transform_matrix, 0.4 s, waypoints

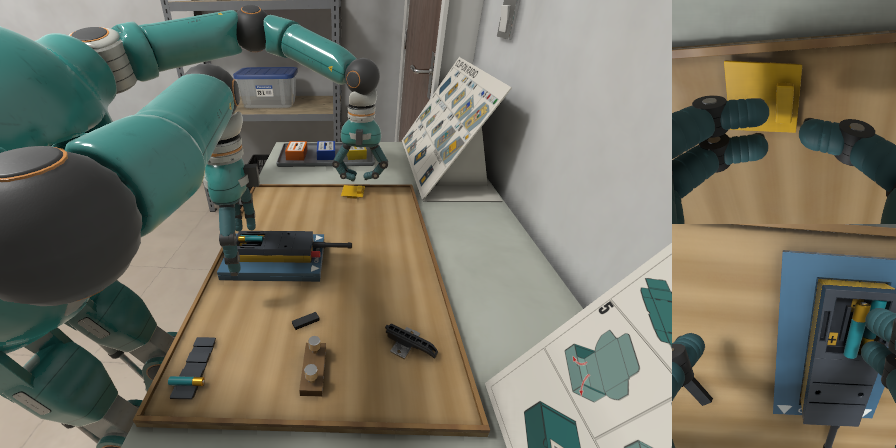R 372 -38 89, 0 0 -100, -12 99 0, 102, tips 0 -61 146, 12 59 147, -12 59 147. L 575 285 49, 0 0 -100, 99 -12 0, 17, tips 0 17 129, 12 -16 131, -12 -17 130. Base. Camera 553 -517 430, -4 84 -54, 100 4 -2
right matrix: -0.993 -0.119 0.004 0.372 -0.119 0.993 0.001 -0.038 -0.005 0.001 -1.000 0.089; gripper: 0.102; thumb: 0.000 -0.061 0.146; index: 0.012 0.059 0.147; middle: -0.012 0.059 0.147
left matrix: 0.125 0.992 -0.003 0.575 0.992 -0.125 -0.001 0.285 -0.001 -0.003 -1.000 0.049; gripper: 0.017; thumb: 0.000 0.017 0.129; index: 0.012 -0.016 0.131; middle: -0.012 -0.017 0.130
base: 0.000 0.000 0.000

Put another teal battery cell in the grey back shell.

right matrix: -1.000 -0.002 0.000 0.371 -0.002 1.000 0.000 -0.042 0.000 0.000 -1.000 0.090; thumb: 0.000 -0.060 0.145
left matrix: 0.125 0.992 -0.004 0.575 0.992 -0.125 -0.001 0.285 -0.001 -0.004 -1.000 0.049; index: 0.012 -0.016 0.130
